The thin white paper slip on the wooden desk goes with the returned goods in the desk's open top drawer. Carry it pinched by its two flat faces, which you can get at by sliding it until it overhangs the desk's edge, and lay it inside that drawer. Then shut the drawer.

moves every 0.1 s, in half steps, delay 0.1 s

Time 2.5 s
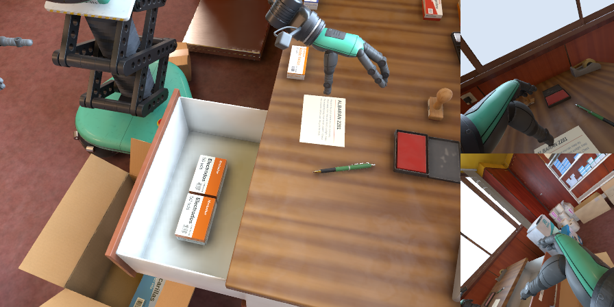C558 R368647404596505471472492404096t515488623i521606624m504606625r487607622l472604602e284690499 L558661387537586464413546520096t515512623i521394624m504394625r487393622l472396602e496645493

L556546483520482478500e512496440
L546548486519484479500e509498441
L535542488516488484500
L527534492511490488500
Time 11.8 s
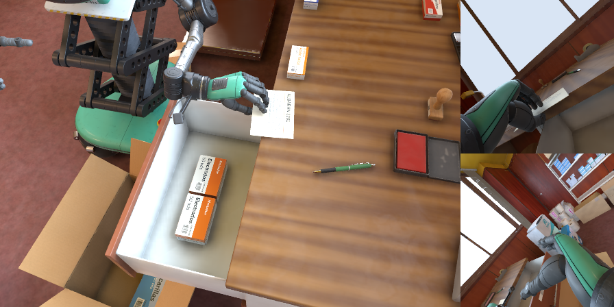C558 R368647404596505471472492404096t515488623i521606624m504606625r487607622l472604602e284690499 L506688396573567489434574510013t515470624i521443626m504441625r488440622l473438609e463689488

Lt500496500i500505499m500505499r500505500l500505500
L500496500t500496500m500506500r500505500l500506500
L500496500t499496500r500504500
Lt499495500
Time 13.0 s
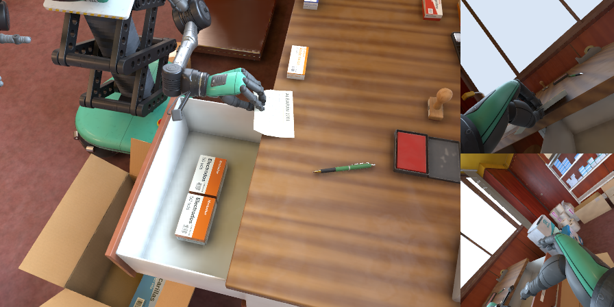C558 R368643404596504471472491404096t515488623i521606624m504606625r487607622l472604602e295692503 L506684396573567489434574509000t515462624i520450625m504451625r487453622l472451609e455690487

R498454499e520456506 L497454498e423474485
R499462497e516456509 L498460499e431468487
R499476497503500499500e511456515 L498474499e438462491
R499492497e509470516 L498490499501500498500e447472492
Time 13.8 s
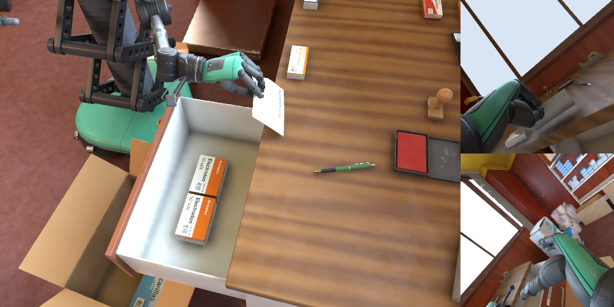C558 R368632404596505472472492404096t515488623i521606624m504606625r487607622l472604602e300679507 L506672396574567489434575510000t516462624i521451625m504451625r487453622l472452609e431682483

L497498501
L480500494501508503500e516498511
L459506482503516507500e537496523
L436510470502524511500e555494526
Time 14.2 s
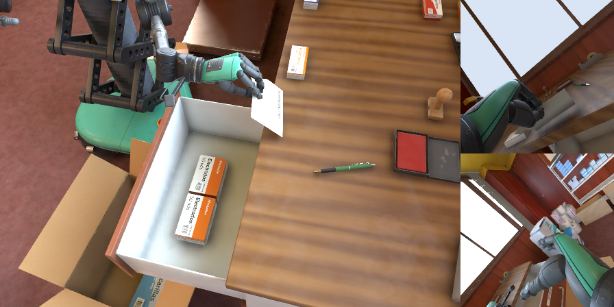C558 R368632404596504471472492404096t515488623i521606624m504606625r487607622l472604602e300679506 L504673395573567488434574511000t516462624i521451625m504451625r487453622l472452609e432682484

R500500500 L417516462504530515500e563490522
L411522456506534516500e571486510
L418532450507534517500e558488497
L444552444507528517500e530494482
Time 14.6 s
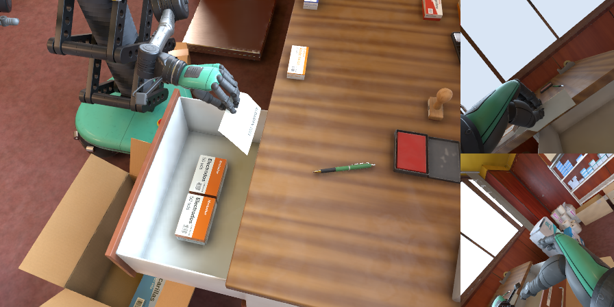C558 R368632404596504471472492404096t515488623i521606624m504606625r487607622l472604602e300679506 L487676387562574475431567528000t516462624i521451625m504451625r487453622l472452609e445680488

L468568437509522518500e508500471
L489580434509518518500e502502465
L503584436509514518500e503502461
L512586438509512516500e505498455
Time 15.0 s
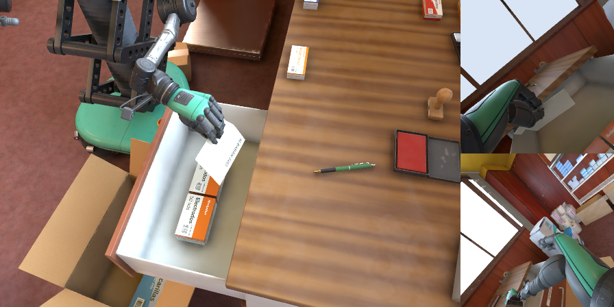C558 R368632404596505471472492404096t515488623i521606624m504606625r487607622l472604602e300679507 L479691374548583471430556544000t516462624i521451625m504451625r487453622l472452609e449679483

L516584435507512515500e507496451
L524584437506510512500
L537580440503508507500
L545566449
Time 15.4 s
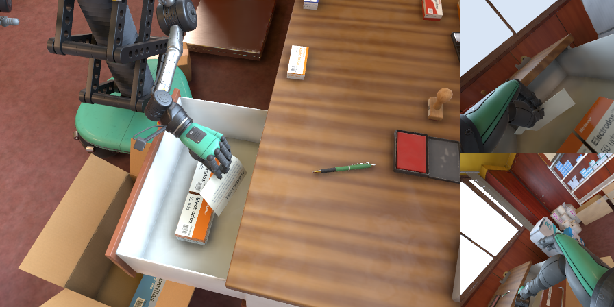C558 R368632404596505471472492404096t515488623i521606624m504606625r487607622l472604602e300679507 L482710360537589474429546553000t516462624i521451625m504451625r487453622l472452609e450679472

L550552459497502498500
L545538470495502497500
L535530478
L519526486499500502500
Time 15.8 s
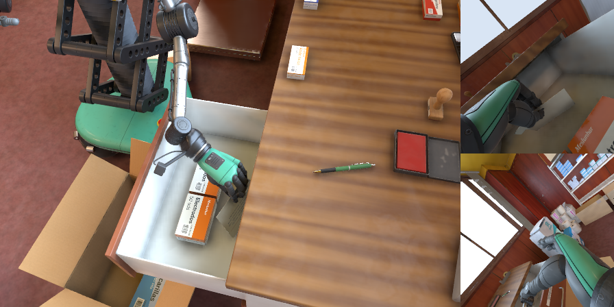C558 R368632403596505471472492404096t515488623i521606624m504606625r487607622l472604602e300679506 L491722351537589472430546555000t516462624i521451625m504451625r487453622l472452609e452676462

L505526496503500507500
L499528502508500510500
L499530502509500511500
L500528500508500510500
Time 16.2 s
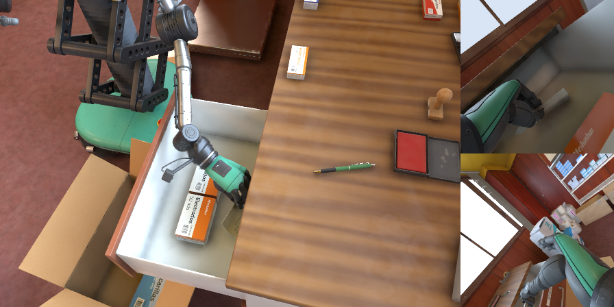C558 R368632404596504471472492404096t515488623i521606624m504606625r487607622l472604602e300679506 L493728349533591474428542556000t516462624i521451625m504451625r487453622l472452609e452675458

L500526500508500510500t500489497i499508497m501502499
L499520502507500507500
L499512502504500505500
L500506500
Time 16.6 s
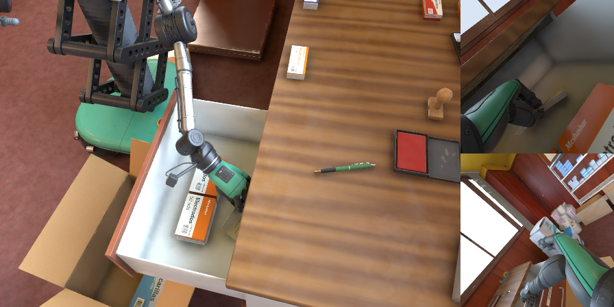C558 R368632404596505471472492404096t515488623i521606624m504606625r487607622l472604602e300679506 L493734349527594479426534558000t516462624i521451625m504451625r487453622l472452609e451674456

hold
hold
hold
L499498502t500494498i499505498m500501499
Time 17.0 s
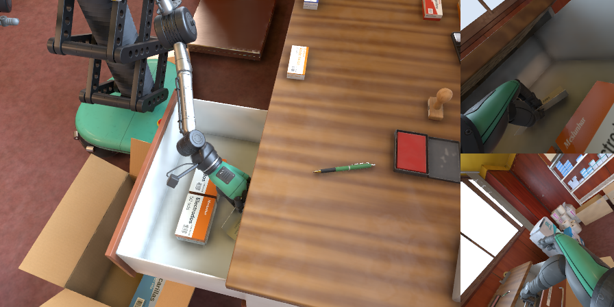C558 R368632404596504471472492404096t515488623i521606624m504606625r487607622l472604602e300679506 L493735349526594480425533558000t516462625i522451625m504451625r487453622l472452609e451674455

L496498502t500499500i500501500m500501500r500501500
L496498502t500501500i500499500m500499500r500499500l500499500
L496498502t500501500i500498500m500498500r500498500l500498500
L495498504t500501500i500498500m500497500r500497500l500497500
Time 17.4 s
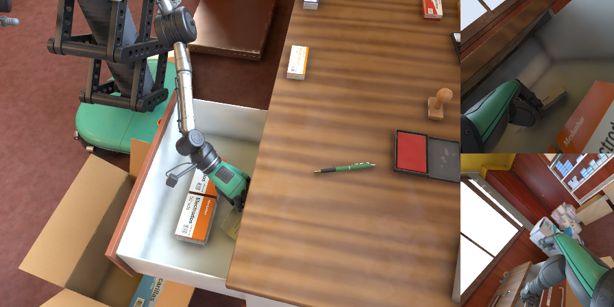C558 R368632404596505471472492404096t515488623i521606624m504606625r487607622l472604602e300679506 L492735350526594480425533558000t516464625i522450626m504451626r487453622l472451609e451674456

L494496505t500502500i500497500m500497500r500496500l500496500
L492494509t500507499i500488500m500490500r501493499l499489500
L488494511t499514499i501481499m500487500r499480501l499483500
L484492513t499516499i500480499m500481500r500478500l499481500
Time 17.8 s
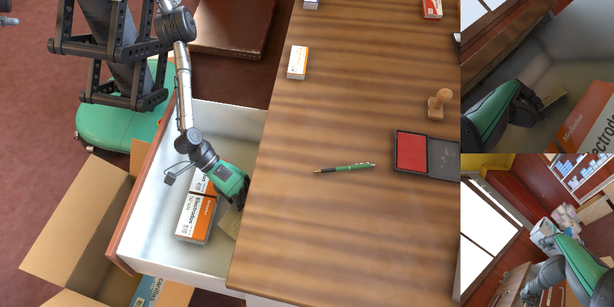C558 R368632404596505471472492404096t515488623i521606624m504606625r487607622l472604602e300679506 L491734351526594480425533558006t516467625i522445625m504446625r487449621l472446609e451675458

L481488514t500515500i499484500m500485500r500484500l500482500
L481474514t500508500m500488500r501489500l500488500
L478454514499500497500t500502500i499497501r500494500l501493500e505504525
L471430517496500495500
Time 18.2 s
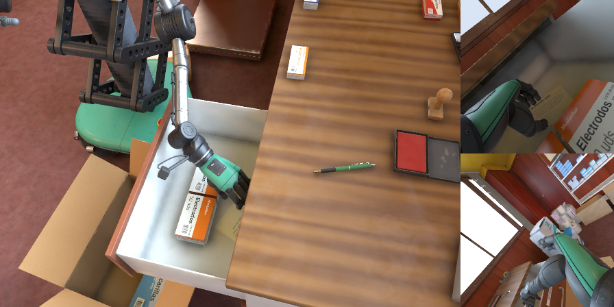C558 R368632404596504471472492404096t515488623i521606624m504606625r487607622l472604602e300679506 L487731354526594479425533558044t515484624i521424625m504426625r487427622l472423610e450677462

L462412520495500494500
L455408523494498491500
L452408523494500488500
L451410522492500487500
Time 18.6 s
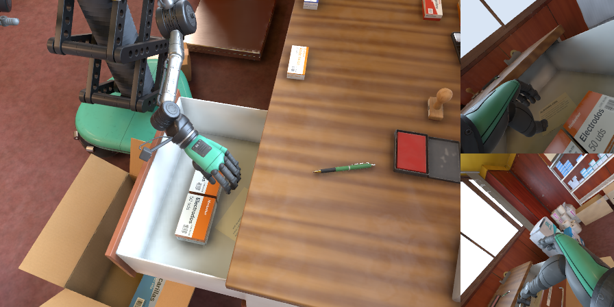C558 R368632404596504471472492404096t515488623i521606624m504606625r487607622l472604602e300679507 L480713358531592476427539556045t515483624i521424626m504423625r487423622l472421610e449678469

L448412522490500486500e491506520
L442414523490500486500e491504516
L439420526489498485500
L426432529489498485500e480506511
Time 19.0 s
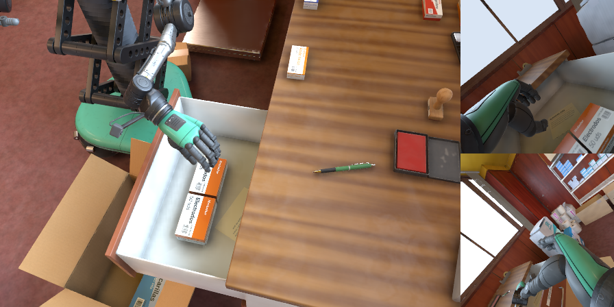C558 R368632404596505471472492404096t515488623i521606624m504606625r487607622l472604602e300679506 L468694363539587470431550553045t515483624i521424626m504423625r487423622l472421610e447680474

L414450533490498486500e496502502
L406474534492496487500e491502499
L401490534492496487500e486502493
L398502534494496488500e482502487
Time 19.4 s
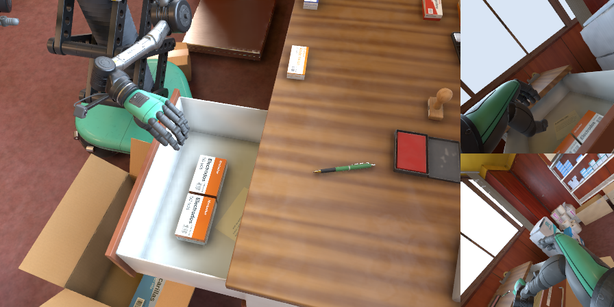C558 R368632404596504471472492404096t515488623i521606624m504606625r487607622l472604602e300679506 L451683370548580464436560548045t515483624i521424626m504423625r487423622l472421610e444680476

L398510534494496491500e469504488
L401522534494494491500e455506495
L411538531494496491500
L435564521496498492500
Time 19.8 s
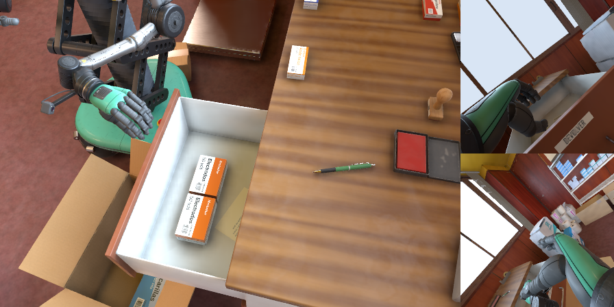C558 R368632404596504471472492404096t515488623i521606624m504606625r487607622l472604602e300679506 L430685378555574462439567542045t515483624i521424626m504423625r487423622l472421610e438681474

L464588514496498495500
L488602506
L502604501
L508594498
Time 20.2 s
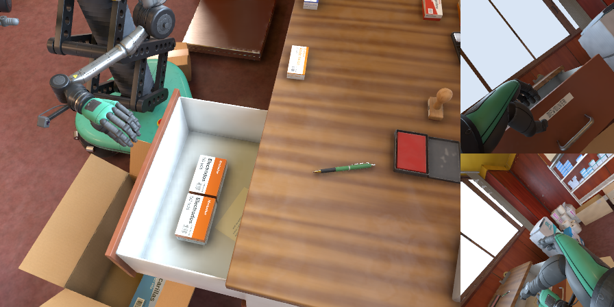C558 R368632404596505471472492404096t515488623i521606624m504606625r487607622l472604602e300679507 L421703381559570461441571539045t515483624i521424626m504423625r487423622l472421610e432682475

L508580498
L506562499
L503544499
L503522499
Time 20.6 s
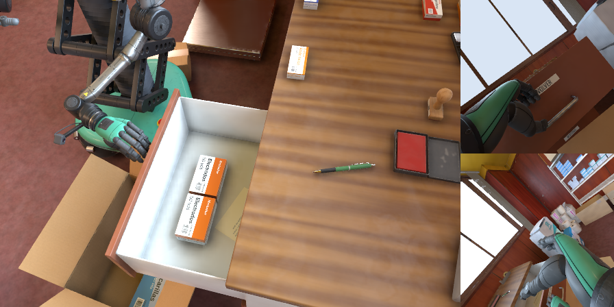C558 R368632404596505471472492404096t515488623i521606624m504606625r487607622l472604602e300679507 L422721380559571461441571539045t515483624i521424626m504423625r487423622l472421610e430682474

L500508500
hold
hold
L512498496
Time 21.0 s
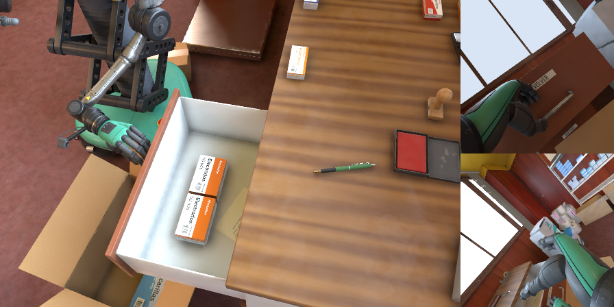C558 R368632404596504471472492404096t515488623i521606624m504606625r487607622l472604602e300679506 L422724380559571461441571539045t515483624i521424626m504423625r487423622l472421610e429682473

L525498495
L532500493
L537500492500498500500e526498494
L550498488e545496485
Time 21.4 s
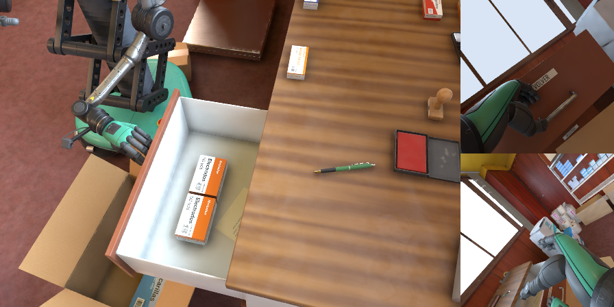C558 R368632404596504471472492404096t515488623i521606624m504606625r487607622l472604602e300679506 L427724379559571461441570539045t515483624i521424626m504423625r487423621l472421610e432682474

L569500485500498500500r500497501e556494485
L587500480500498500500r500496501e546494497
L596500477500496500500m499499500
L599500476r500495501
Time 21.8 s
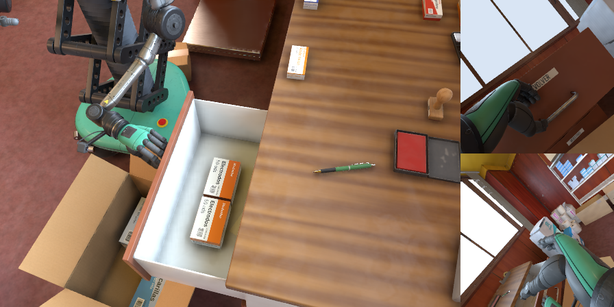C558 R368632404596504471472492404096t515488623i521606624m504606625r487607622l472604602e300679506 L440724376559571462441571539045t515483624i521424626m504424625r488425621l472421610e441680472

L599500476500498500500
L599500476500498500500
L599500476500498500500m500499500r499495500
L598500478500498500500
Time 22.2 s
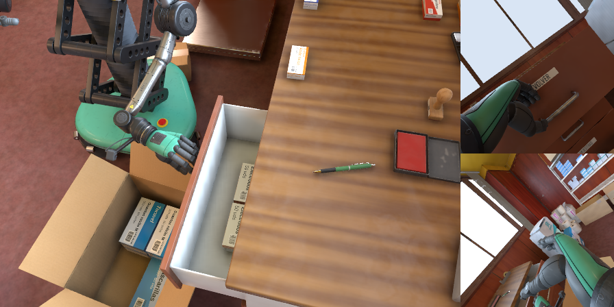C558 R368632404596504471472492404096t515488623i521606624m504606625r487607622l472604602e300679507 L461724371560571463440571537045t515483624i521424626m504423625r488424622l472421610e450678471

L598500478500496500500r499495500
L598500478
L595500478500498500500
L583500482500498500500
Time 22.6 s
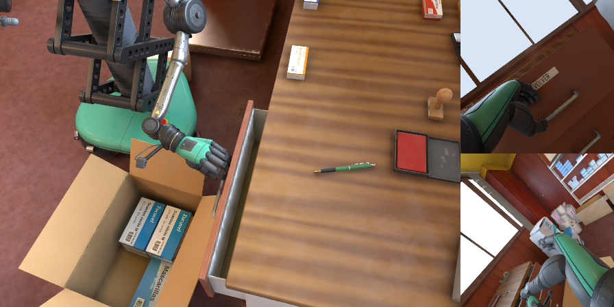C558 R368632404596504471472492404096t515488623i521606624m504606625r487607622l472604602e300679507 L481724366561571464439571536045t515483624i521424626m504423625r488423621l472421610e457675469

L565498487
L543500491m500501500
L529498493
L515498496
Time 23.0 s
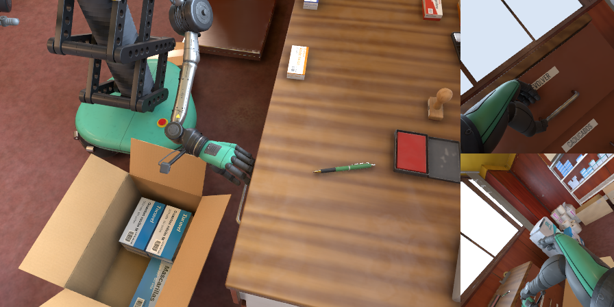C558 R368632404596505471472492404096t515488623i521606624m504606625r487607622l472604602e300679507 L496724363561571465439571536045t515483624i521424626m504423625r487422621l472421610e461673466

hold
L500500500r500498501
Lr500499501
L500500500500498500500r500500501
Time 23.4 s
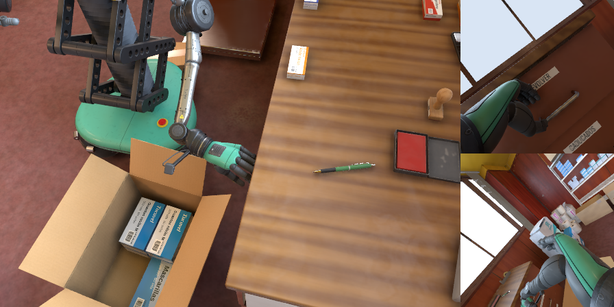C558 R368632404596504471472492404096t515488623i521606624m504606625r487607622l472604602e300679507 L498724362561571465439571536045t515483624i521424626m504424625r487420622l472421610e462673465

Lr500502500
L502500501
L506500499r500502499
L509500497
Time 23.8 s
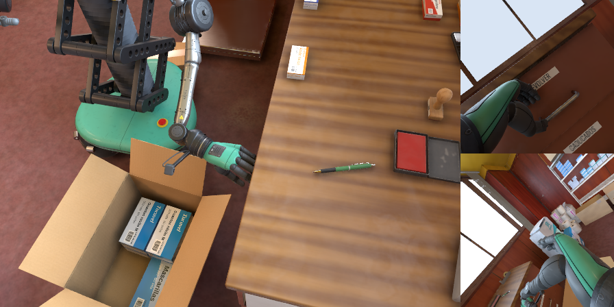C558 R368632404596504471472492404096t515488623i521606624m504606625r487607622l472604602e300679507 L498724362562571465439571535045t515483624i521424626m504424625r487421622l472421610e462673465

L511500498
L511500498
L511498498
L514498497m500499500r500499500
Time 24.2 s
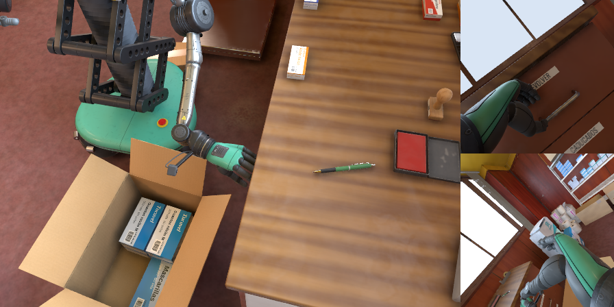C558 R368632404596505471472492404096t515488623i521606624m504606625r487607622l472604602e300679507 L500724362562571465439571535045t515483624i521424626m504424625r487424621l472421610e462672464

L517500497
L500502500
L497502501m500495501r500495501
Lm500496501
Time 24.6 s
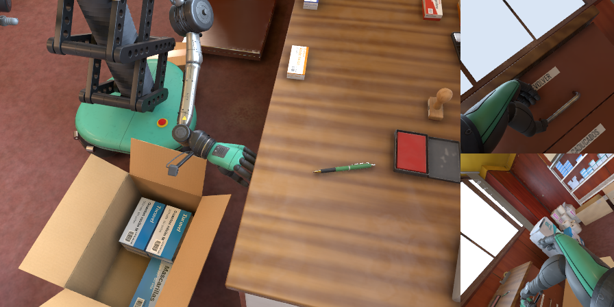C558 R367632404596504471472492404096t515488623i521606624m504606625r487607622l472604602e300679507 L500724361562570465439571535044t515483624i521424626m504426625r487425621l472421610e462672464

hold
L503500499
hold
L497498501t500503500i500496499m500494500r500493501l500496500
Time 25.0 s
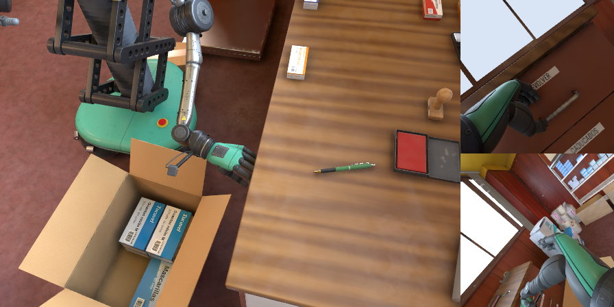C558 R368632404596504471472492404096t515488623i521606624m504606625r487607622l472604602e300679506 L500724362562570465439571535045t515483624i521424626m504424625r488423621l472421610e462672464

L478498507t500509500i500490500m500487500r500487501l500491500
L455496513t500513500i500486500m500483500r500484500l500487498
L430488517m500490500l500491498
L416476520m500497500r500496499l500496499
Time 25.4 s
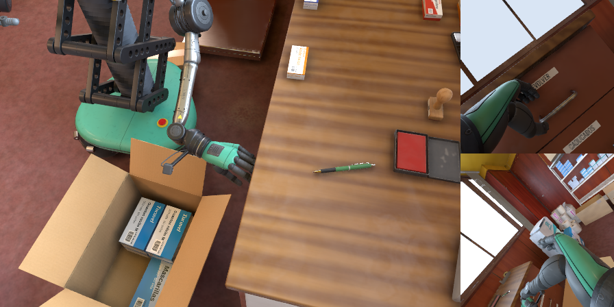C558 R368632403596505471472492404096t515488623i521606624m504606625r487607622l472604602e300679507 L495724363562571465439571535063t515491624i521414626m504412625r488412622l472412609e461673466

L412468522r500501500
L421466519
L442472513m500501500r500501500
L464482509
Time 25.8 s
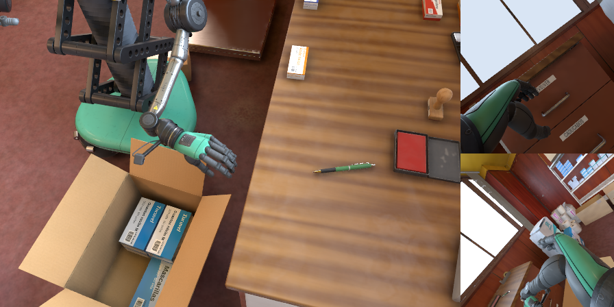C558 R368632404596504471472492404096t515488623i521606624m504606625r487607622l472604602e300679507 L477717367562571465439571535073t515497624i521409626m504409625r488408622l472408608e456676471

L483492503
L494498501500502500500
L500498500
hold
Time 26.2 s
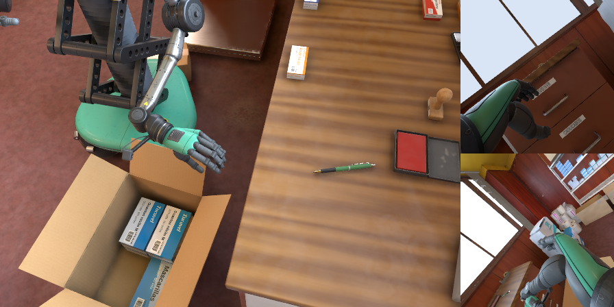C558 R368632404596505471472492404096t515488623i521606624m504606625r487607622l472604602e300679507 L472715369562571465439571535073t515497624i521409626m504409625r488409622l472408608e455677472

hold
hold
hold
hold
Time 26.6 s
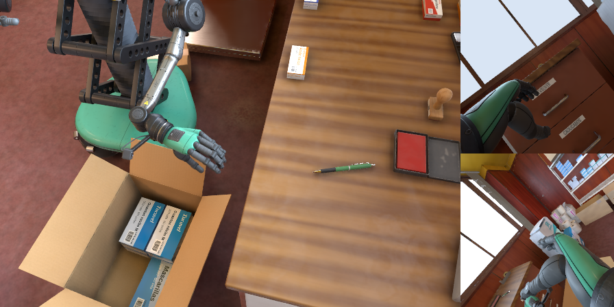C558 R368632404596504471472492404096t515488623i521606624m504606625r487607622l472604602e300679507 L472715368561571465439571535073t515497624i521409626m504409625r488409622l472408608e455677472

hold
hold
hold
hold
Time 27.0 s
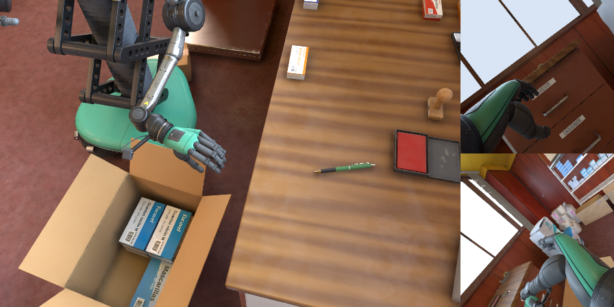C558 R368632404596504471472492404096t515488623i521606624m504606625r487607622l472604602e300679507 L472715369561571465439571535073t515497624i521409626m504409625r488409622l472408608e455677472

done
